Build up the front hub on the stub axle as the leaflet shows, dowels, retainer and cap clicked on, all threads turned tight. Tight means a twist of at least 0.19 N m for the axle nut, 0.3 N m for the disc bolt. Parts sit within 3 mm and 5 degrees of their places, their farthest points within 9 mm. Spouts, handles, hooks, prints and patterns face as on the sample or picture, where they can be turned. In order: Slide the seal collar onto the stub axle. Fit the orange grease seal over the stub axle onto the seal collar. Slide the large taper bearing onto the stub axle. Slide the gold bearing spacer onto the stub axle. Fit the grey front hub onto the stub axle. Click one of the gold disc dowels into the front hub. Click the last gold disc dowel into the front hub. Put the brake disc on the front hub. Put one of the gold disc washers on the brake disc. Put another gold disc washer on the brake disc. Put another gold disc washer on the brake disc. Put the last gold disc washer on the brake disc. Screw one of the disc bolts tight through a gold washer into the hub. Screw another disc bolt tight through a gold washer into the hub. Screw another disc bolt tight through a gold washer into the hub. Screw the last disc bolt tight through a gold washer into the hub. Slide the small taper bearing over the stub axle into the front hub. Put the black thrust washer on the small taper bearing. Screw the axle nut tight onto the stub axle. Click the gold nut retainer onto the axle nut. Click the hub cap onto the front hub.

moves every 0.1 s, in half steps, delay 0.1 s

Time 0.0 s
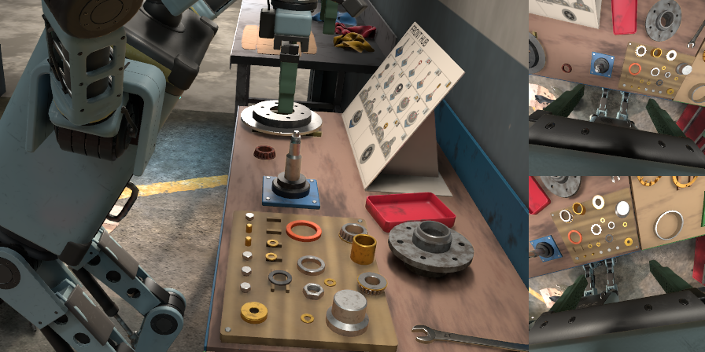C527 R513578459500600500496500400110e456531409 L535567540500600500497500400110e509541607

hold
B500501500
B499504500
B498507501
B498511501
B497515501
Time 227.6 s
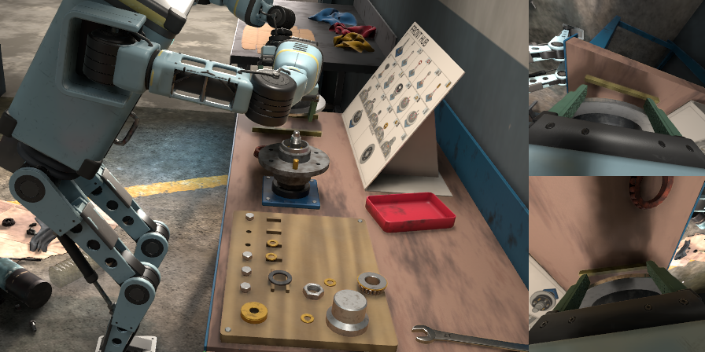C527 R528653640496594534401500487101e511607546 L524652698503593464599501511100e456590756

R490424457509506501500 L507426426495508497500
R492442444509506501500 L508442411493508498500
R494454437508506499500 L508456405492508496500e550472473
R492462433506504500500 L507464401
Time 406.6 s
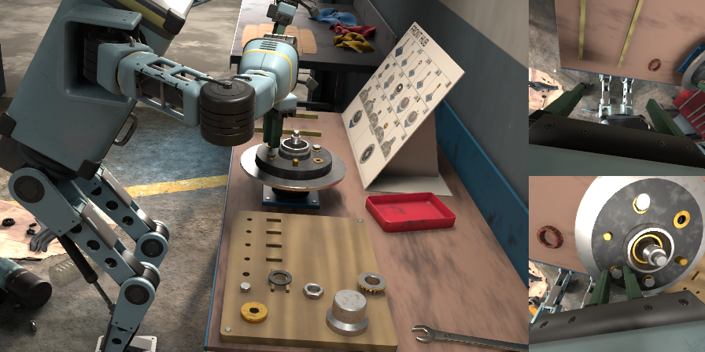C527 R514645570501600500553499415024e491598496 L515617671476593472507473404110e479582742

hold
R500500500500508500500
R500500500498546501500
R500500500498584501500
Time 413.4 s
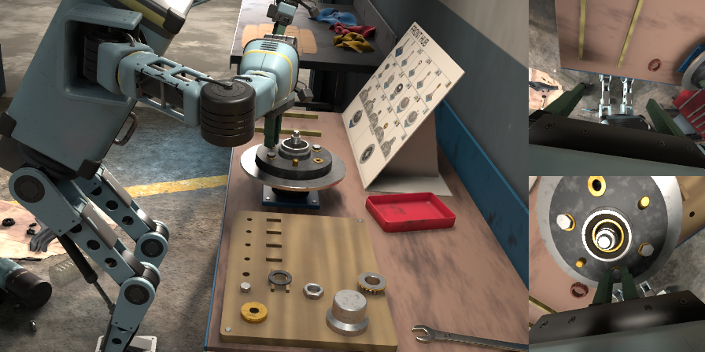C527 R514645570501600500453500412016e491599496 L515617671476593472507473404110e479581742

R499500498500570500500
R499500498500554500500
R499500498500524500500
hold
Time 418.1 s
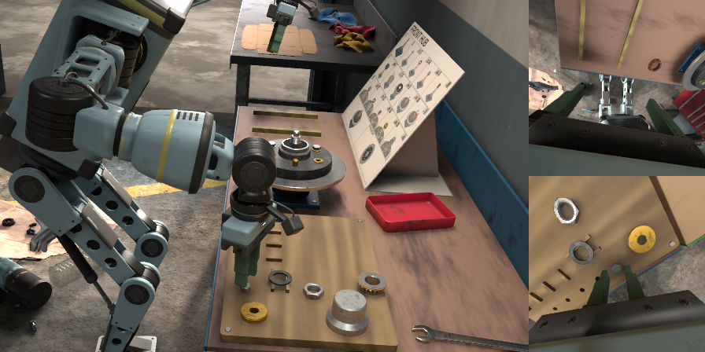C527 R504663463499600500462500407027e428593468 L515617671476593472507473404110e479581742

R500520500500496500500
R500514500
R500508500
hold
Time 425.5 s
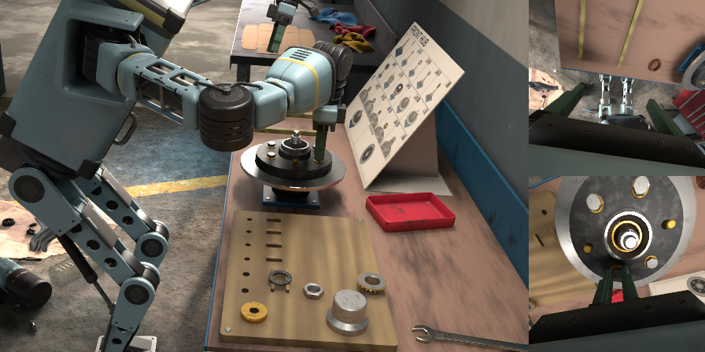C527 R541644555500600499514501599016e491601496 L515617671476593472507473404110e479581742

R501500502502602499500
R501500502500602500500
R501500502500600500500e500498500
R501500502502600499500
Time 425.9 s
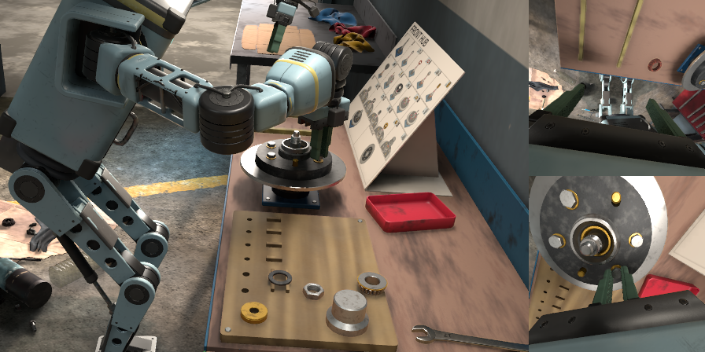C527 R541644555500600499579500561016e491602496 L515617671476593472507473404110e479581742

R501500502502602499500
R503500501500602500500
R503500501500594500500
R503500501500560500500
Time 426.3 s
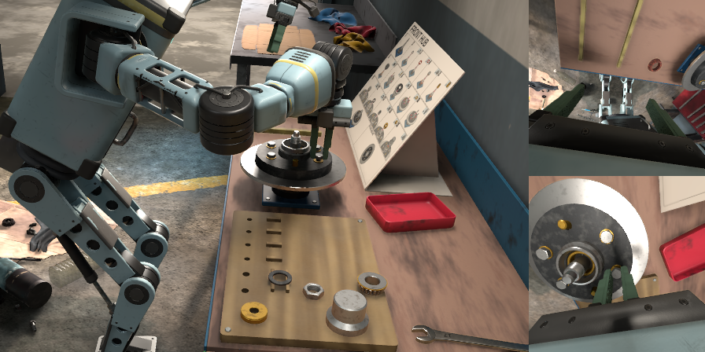C527 R541644555500600499599500489016e491603497 L515617671476593472507473404110e479581742

hold
hold
hold
R503500501502500499510
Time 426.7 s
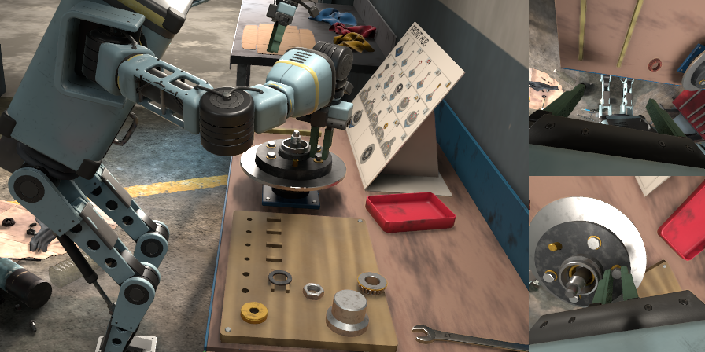C527 R541644555500600499593500463016e491603497 L515616671476593472507473404110e479581742

R503500501501500497508
hold
R500500500
R500500500500474500500
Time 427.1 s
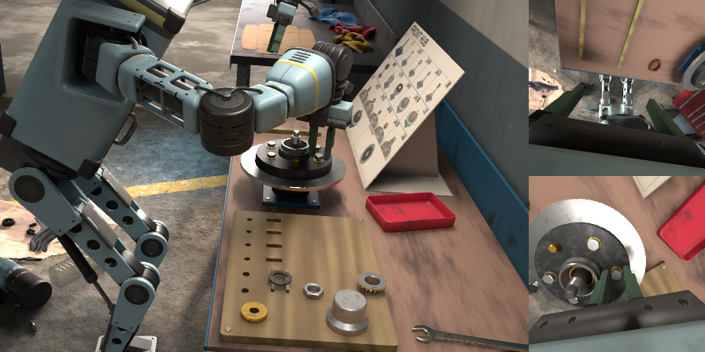C527 R541644555501600500593499463024e491603497 L515617671476593472507473404110e478581743

R500500500498432501500
R500500500498404501500e503492501
R500500500500396500500
R500498500500394500500
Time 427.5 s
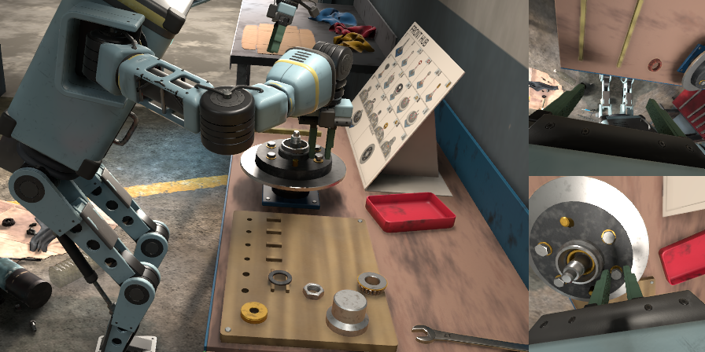C527 R541644555501600499599499516024e491602497 L515617671476593472507473404110e479581742

R500498500500394500500
R500500500500394500500
R500502500500394500500e499492498
R500500500500392500500
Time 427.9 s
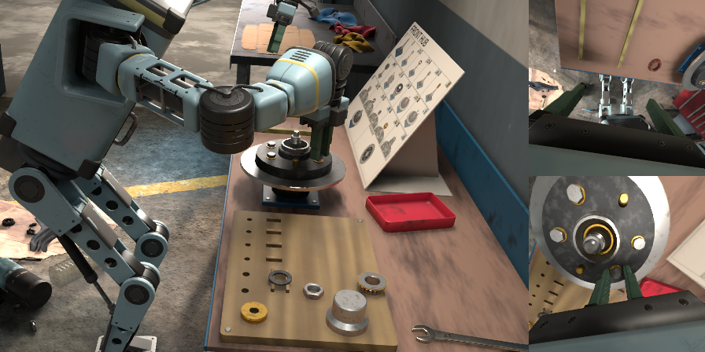C527 R541644555501600500557500582024e491602496 L515617671476593472507473404110e479581742

R500500500500392500500
R500500500500394500500
R500500500500394500500
R500500500500394500500
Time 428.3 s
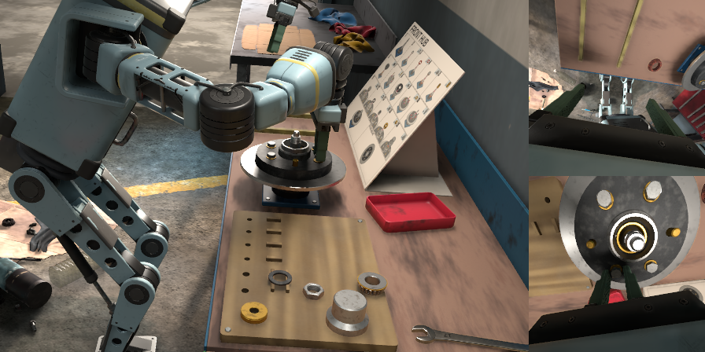C527 R541644555500600499480501598024e491601496 L515617671476593472507473404110e479581742

R500500500500394500500e499492498
R500500500500394500500
R500498500500394500500
R500500500500394500500
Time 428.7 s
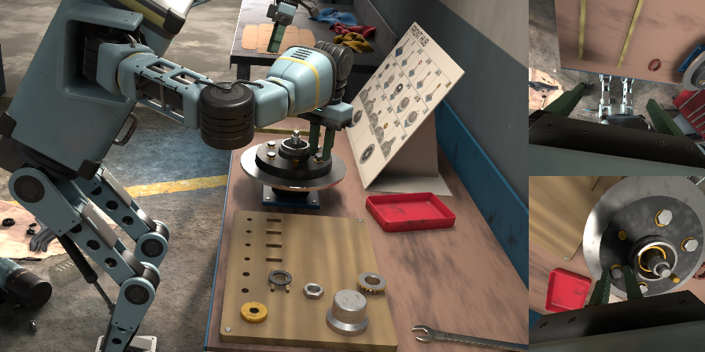C527 R541644555500600499416501554024e491600496 L515617671476593472507473404110e479582742

R500500500500394500500
R500500500500394500500
R500500500500392500500e500496500
R500502500500392500500
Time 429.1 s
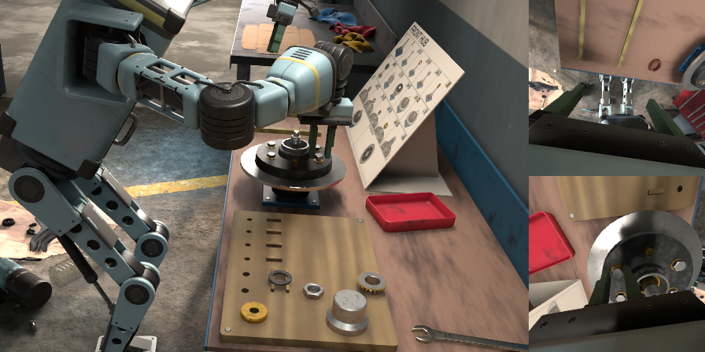C527 R541643555500600499403500477024e491600496 L515617671476593472507473404110e479581742

R500500500500394500500
R500500500500394500500
R500500500500394500500e499490498
R500500500500394500500
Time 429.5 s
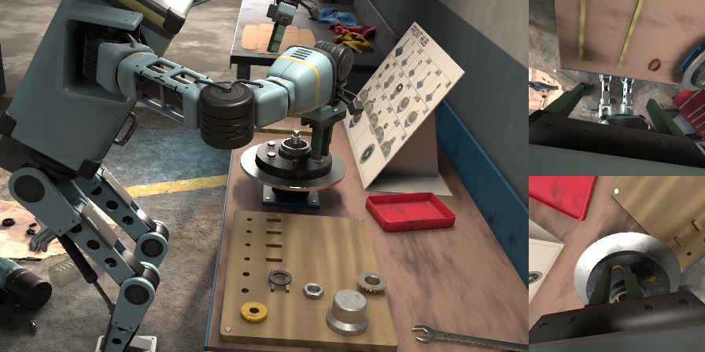C527 R541644555500600499450500413024e491600496 L515617671476593472507473404110e479581742

R500498500500394500500
R500500500500418500500
R500502500500460500500
R500500500
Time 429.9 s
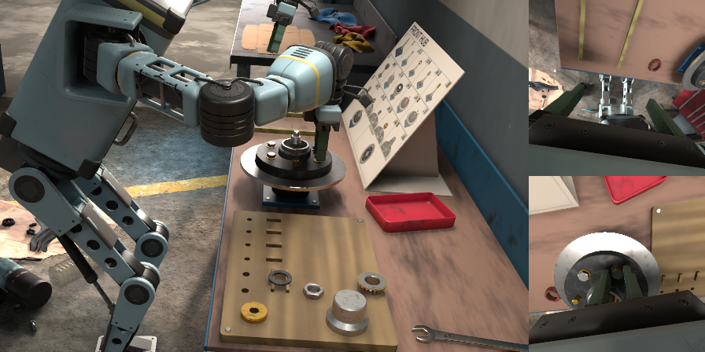C527 R541644555500600499514499401024e491599496 L515617671476593472507473404110e479581742

hold
R500500500500500500476
R500500500
hold
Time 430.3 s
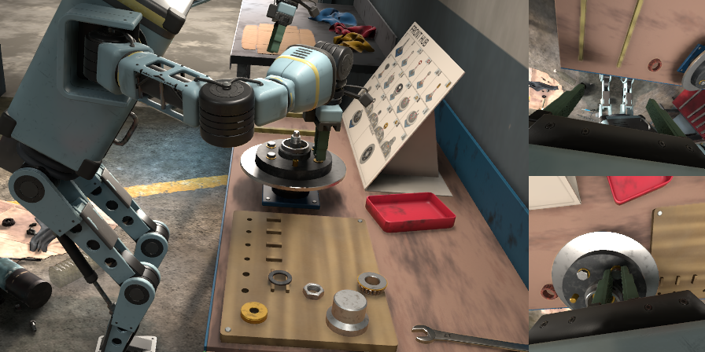C527 R541644555500600499516499401016e491599496 L515617671476593472507473404110e479581742

hold
R500500500500524500500
R500500500500568500500
R501500502500598500500
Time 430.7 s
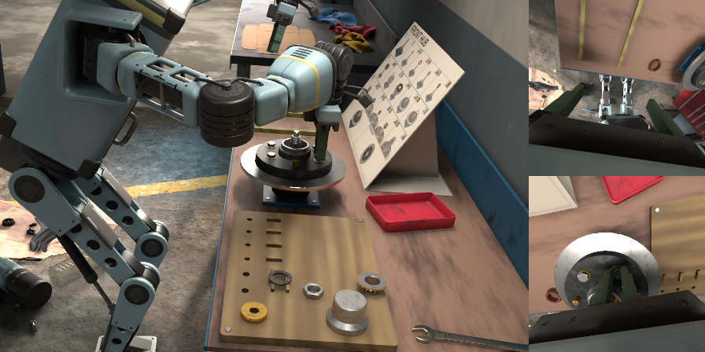C527 R541644555500600499501499400016e491599496 L515617671476593472507473404110e479581742

R501500502500606500500
R499500503500606500500
R499500503500606500500e500498500
R501500502500606500500
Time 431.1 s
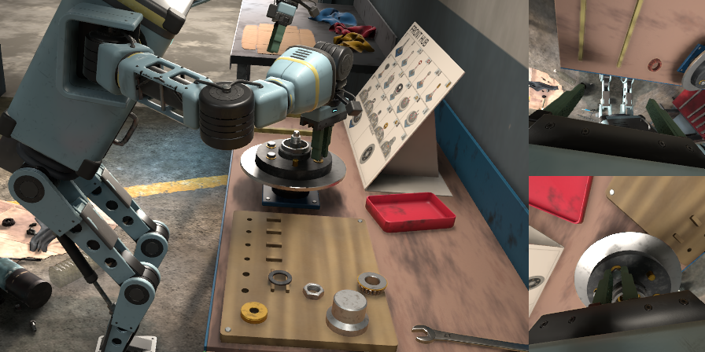C527 R541644555500600499429500429016e491600496 L515617670476593472507473404110e479581742

R501500502500606500500
R501500504500606500500
R501500504500606500500
R501500504502606499500e500498500
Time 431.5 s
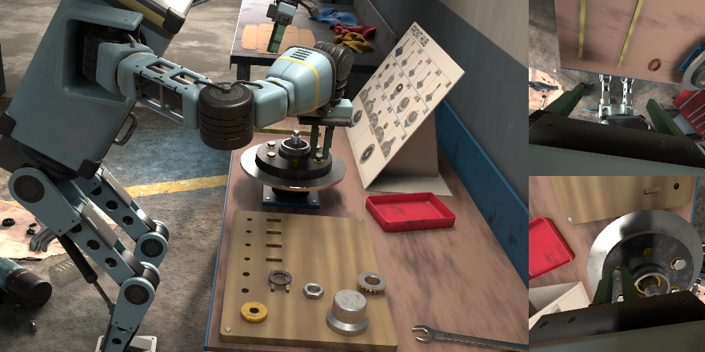C527 R541644555500600499400500502016e491600496 L515617670476593472507473404110e479581742

R501500504502606499500
R501500504500608500500
R503500503500608500500
R503500503502606499500
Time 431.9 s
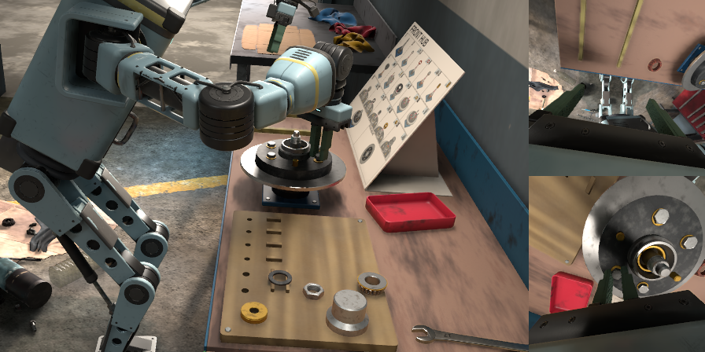C527 R540644555500600499432501574016e491600496 L515617671476593472507473404110e479581742

R503500503502606499500
R503500503500606500500e499496498
R503500503499606498500
R503500501499608498500
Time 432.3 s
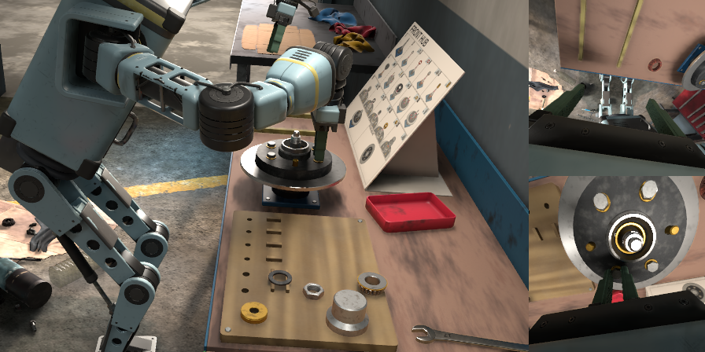C527 R540644555500600499506501600016e491601496 L515617671476593472507473404110e479581742

R504500501500608500500
R504500501500606500500
R504500501499606498500
R503500501499606498500
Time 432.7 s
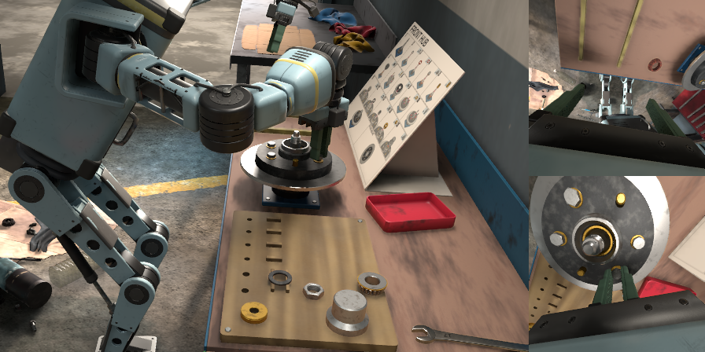C527 R540644555500600499576500565016e491602496 L515616671476593472507473404110e479581743

R502500499500608500500
R502500499500608500500
R502500499500606500500e500498500
R502500499500582500500
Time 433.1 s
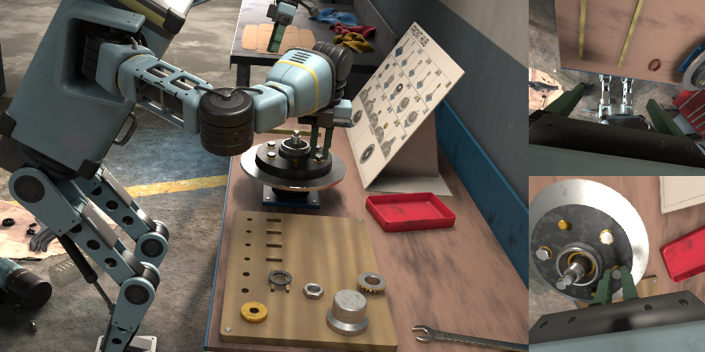C527 R541644555500600500599500490016e491603497 L515617671476593472507473404110e479581742

R502500499500540500500
hold
hold
R500500500500500500510
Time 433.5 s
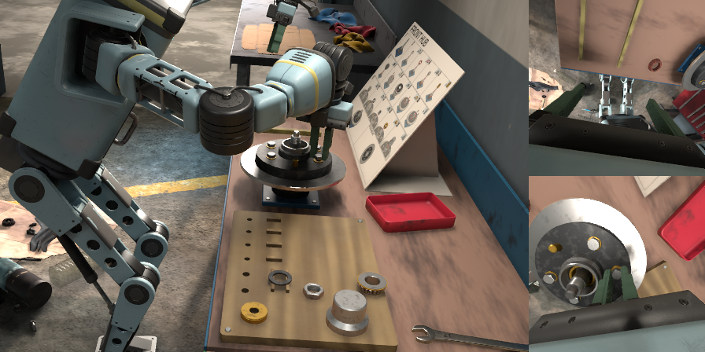C527 R541644555500600500593500463016e491603496 L515617671476593472507473404110e479581742

R500500500500500500508
R500500500500492500500
R500500500500454500500
R500500500500416500500
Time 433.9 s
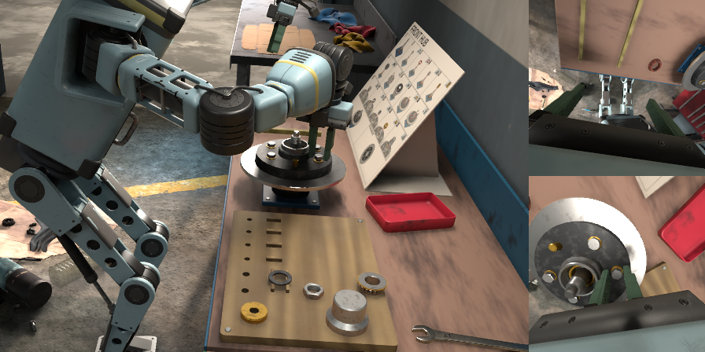C527 R541644555500600500595499469024e491603496 L515617671476593472507473404110e479581742

R500500500500398500500
R500500500499394498500
R500500500499392498500e499492498
R500500500500394500500
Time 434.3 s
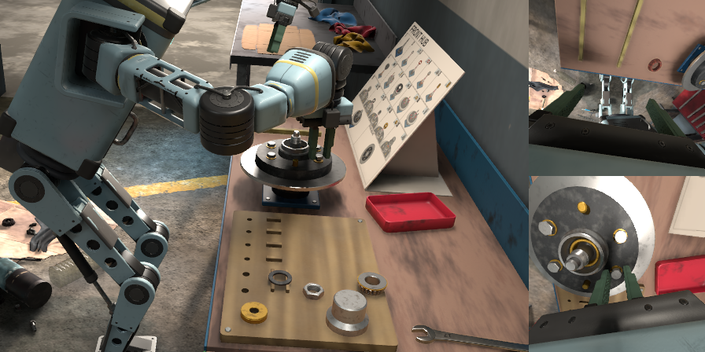C527 R541644555501600500590499544024e491603496 L515617671476593472507473404110e479581742

R500500500500394500500
R500502500500394500500
R500500500500394500500
R500500500500394500500
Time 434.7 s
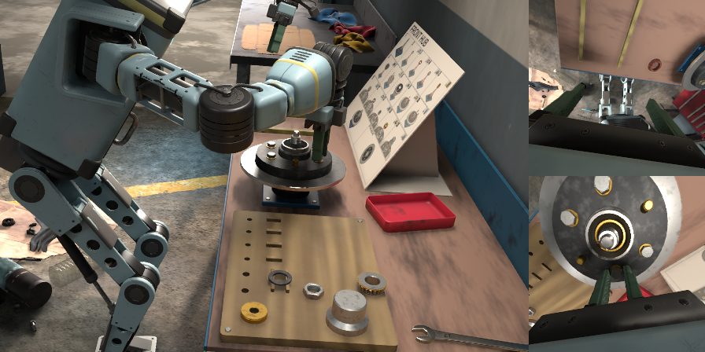C527 R541644555500600500531500595024e491602496 L515617671476593472507473404110e479581742

R500500500500392500500e499492498
R500500500500392500500
R500500500500394500500
R500500500500394500500
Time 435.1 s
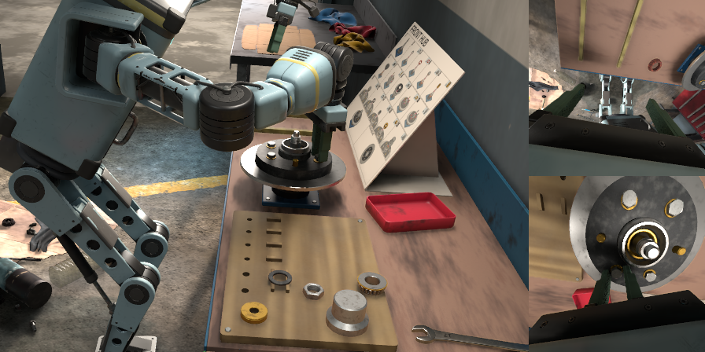C527 R541644555500600500452500588024e491601496 L515617671476593472507473404110e479581742

R500500500500394500500
R500500500500394500500
R500500500500394500500e499492498
R500500500502394499500
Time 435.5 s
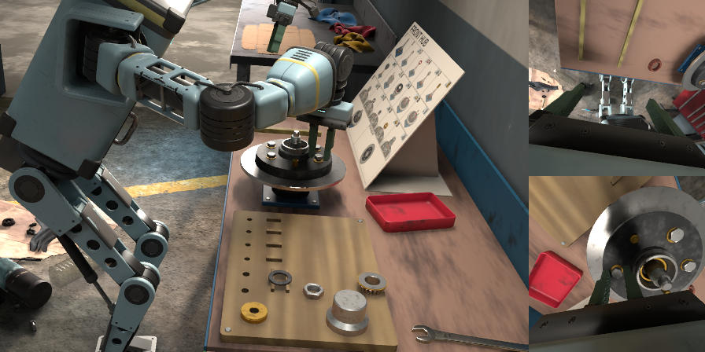C527 R541644555500600499404500527024e491601496 L515617671476593472507473404110e479581742

R500498500502394499500
R500500500500394500500
R500500500500394500500
R500500500500392500500
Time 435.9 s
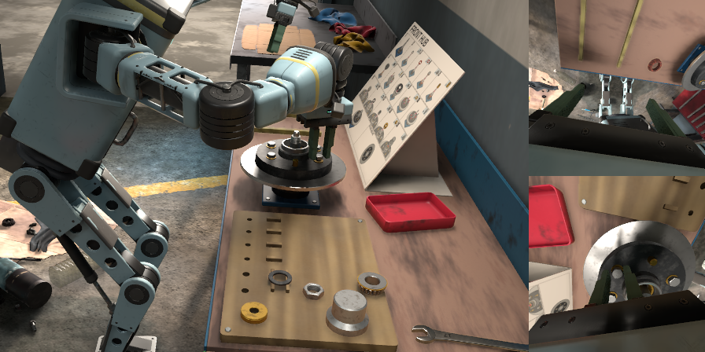C527 R541644555500600500414500449024e491600496 L515617671476593472507473404110e479581742

R500500500500392500500e499490498
R500500500500394500500
R500500500499394498500
R500500500500402500500
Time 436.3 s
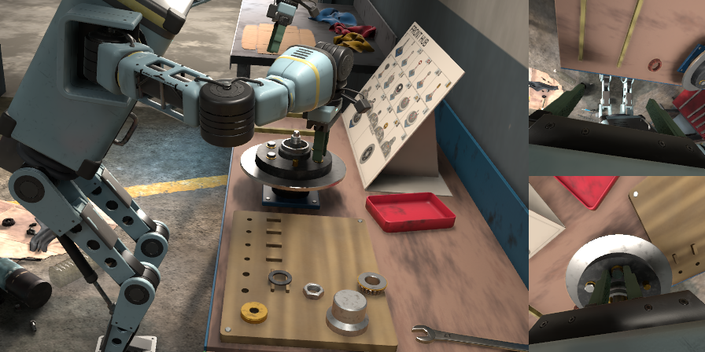C527 R541644555500600499477499403024e491599496 L515617671476593472507473404110e479581742

R500500500500438500500
hold
hold
R500500500500500500476
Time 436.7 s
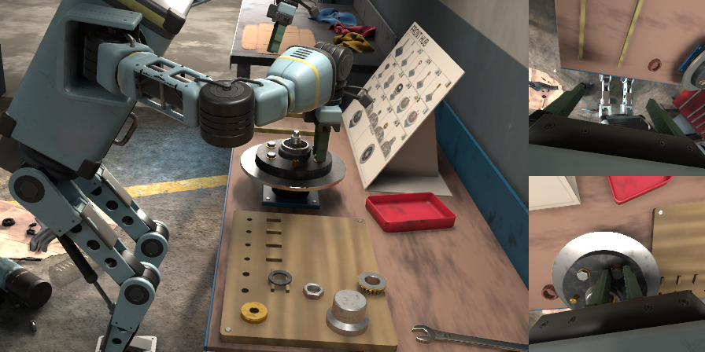C527 R541644555500600499515499401024e491599496 L515617671476593472507473404110e479581742

hold
hold
hold
R501500502500508500500
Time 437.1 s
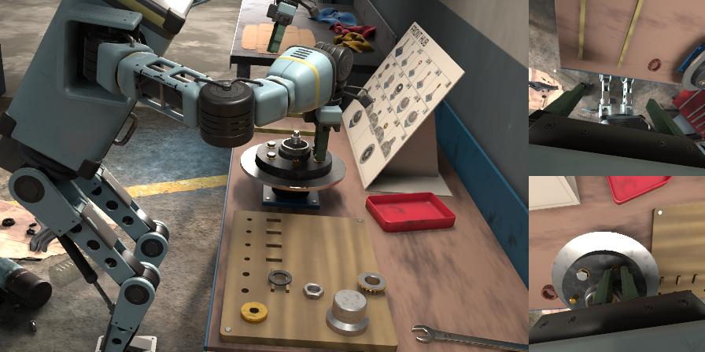C527 R541644555500600499515499401016e491599496 L515617671476593472507473404110e479581742

R501500502500546500500
R501500502500584500500
R501500502500602500500
R501500502500606500500
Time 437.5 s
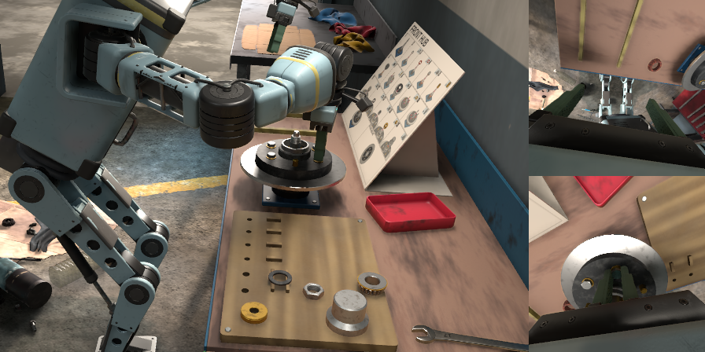C527 R541644555500600499473499404016e491599496 L515617670476593472507473404110e479581742

R501500502500608500500e500496500
R501500502500608500500
R501500502500608500500
R501500502500608500500
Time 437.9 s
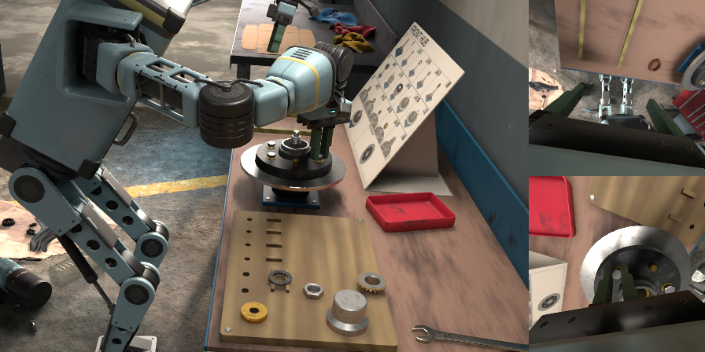C527 R541644555500600499412500453016e491599496 L515616671476593472507473404110e479581742

R501500502500606500500
R501500504500606500500
R501500504500608500500
R501500504500608500500e500498500
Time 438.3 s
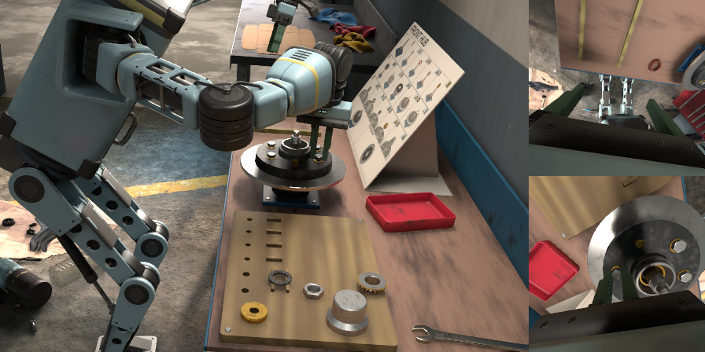C527 R541644555500600499405500531016e491601496 L515617670476593472507473404110e479581742

R503500503502608499500
R503500501502608499500
R503500501500606500500
R503500501500606500500
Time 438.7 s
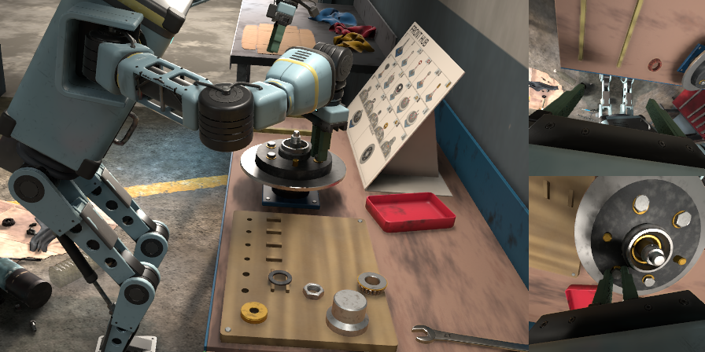C527 R540644555500600499457501590016e491601496 L515617671476593472507473404110e478581742

R503500501500608500500
R503500501500608500500e499496498
R503500501500608500500
R503500501500608500500
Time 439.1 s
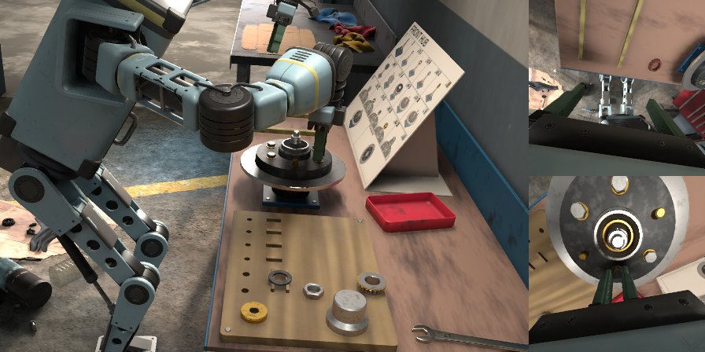C527 R540644555500600500535500594016e491601496 L515617671476593472507473404110e479581742

R503500501500608500500
R503500501500608500500
R503500501500606500500
R502500499500606500500
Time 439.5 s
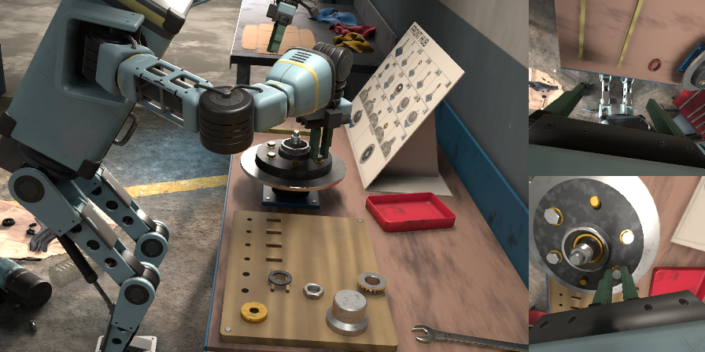C527 R541644555500600500592500539016e491602496 L515616671476593472507473404110e479581742

R502500499500608500500
R502500499500600500500
R502500499500562500500
R502500499500522500500e499494498
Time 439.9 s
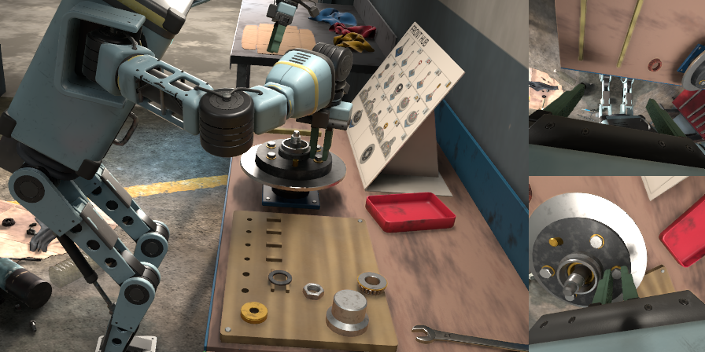C527 R541644555500600500594499467016e491604497 L515617671476593472507473404110e479581742

hold
hold
R500500500500500500510
R500500500500500500508
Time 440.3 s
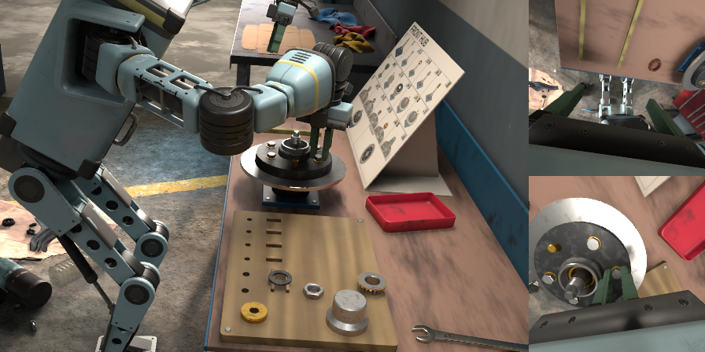C527 R541644555500600500593499463016e491603496 L515617671476593472507473404110e479581742

hold
hold
R500500500500492500500
R502500499500456500500
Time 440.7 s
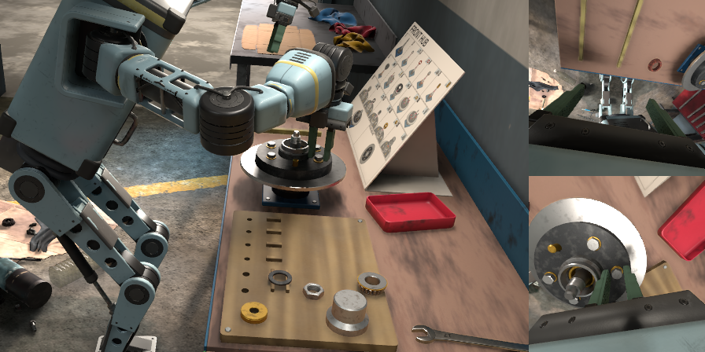C527 R541644555500600500593499464024e491603496 L515617671476593472507473404110e479581742

R502500499500416500500
R500500500500396500500
R498500501499394498500
R500500500499394498500
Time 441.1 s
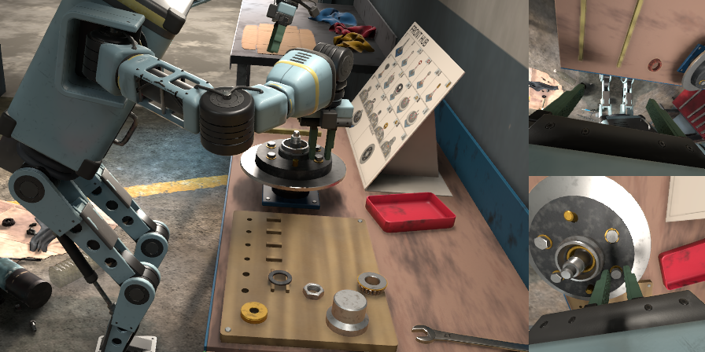C527 R541644555500600500597500525024e491603496 L515617671476593472507473404110e479581742

R500500500500394500500e499490498
R500500500500394500500
R500500500500394500500
R500502500500394500500
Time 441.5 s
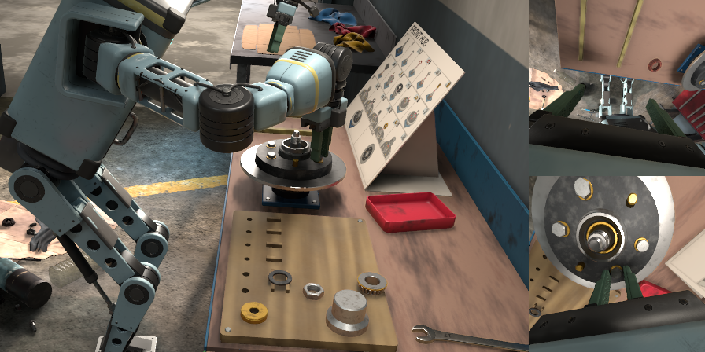C527 R541644555501600500549500587024e491601496 L515617671476593472507473404110e479581742

R500500500500394500500
R500500500500392500500
R500500500500392500500
R500500500500394500500e499492498
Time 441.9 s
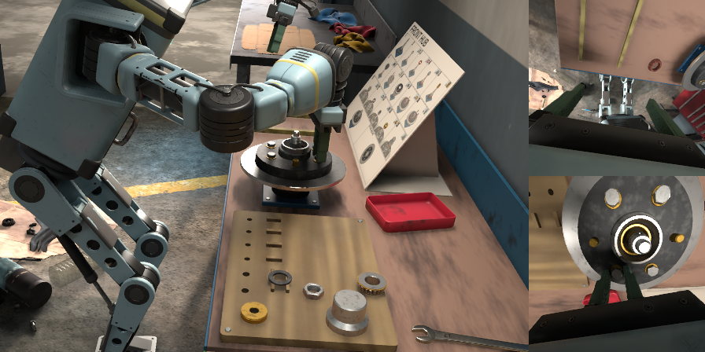C527 R541644555500600500471500596024e491602496 L515617671476593472507473404110e479581742

R500500500500394500500
R500498500500394500500
R500500500500394500500
R500500500500394500500
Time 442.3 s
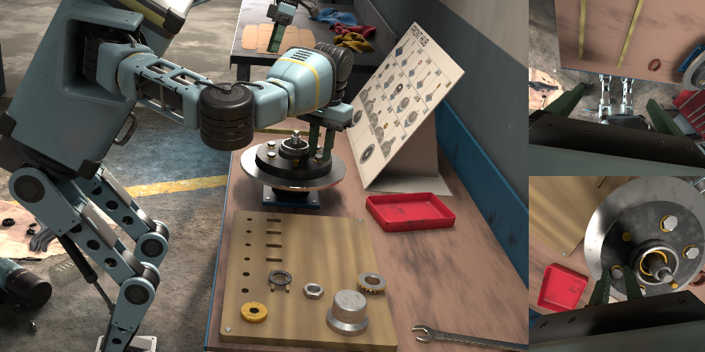C527 R541644555500600499411500546024e491600496 L515617671476593472507473404110e479581742

R500500500500394500500
R500500500500394500500e499492498
R500500500500394500500
R500500500500394500500
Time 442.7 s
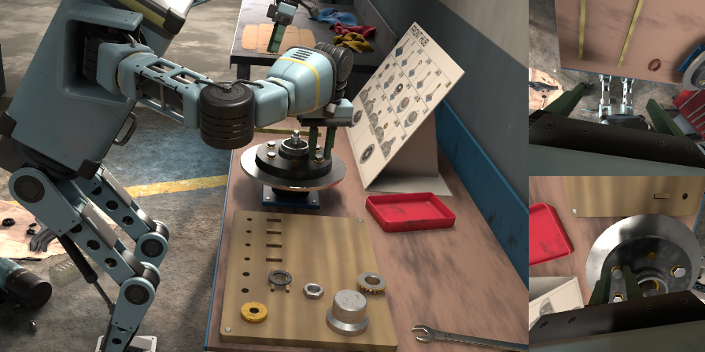C527 R541644555500600499405500468024e491600496 L515617671476593472507473404110e479581742

R500500500500392500500
R500500500500392500500
R500500500500394500500
R500500500500394500500e500492500
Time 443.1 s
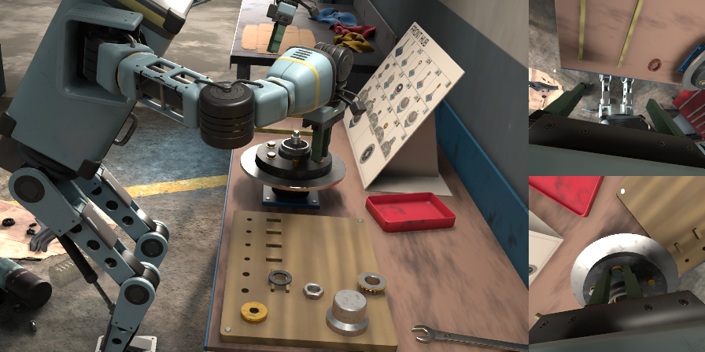C527 R541644555500600499458499409024e491600496 L515617671476593472507473404110e479581742

R500500500500402500500
R500500500500438500500
hold
hold
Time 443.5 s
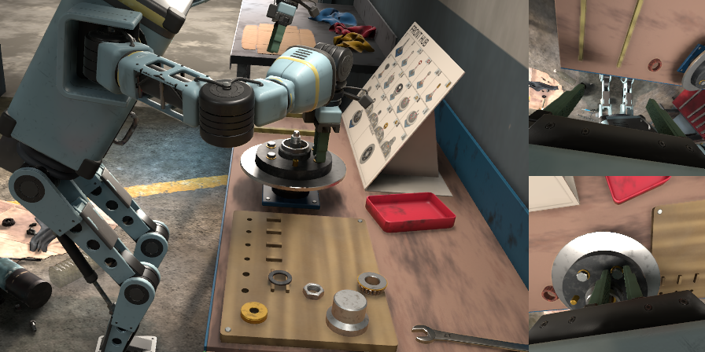C527 R541644555500600499515499401024e491599496 L515617671476593472507473404110e479581742

R500500500500500500476
hold
hold
hold
